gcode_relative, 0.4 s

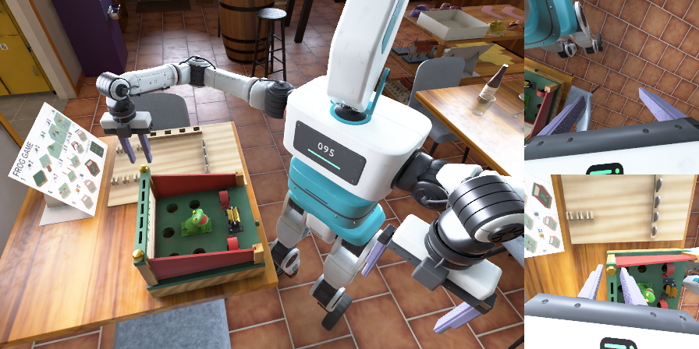R 424 -497 276, 0 0 -100, -74 68 0, 42. L 319 304 419, 0 0 -100, 0 100 0, 128. Base. Camera 647 256 939, -50 -47 -73, -70 71 2

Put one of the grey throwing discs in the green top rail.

T1 G91 G1 X-56.1 Y-17.8 Z-35.3 A0.0 B-0.2 C2.6 S30.8
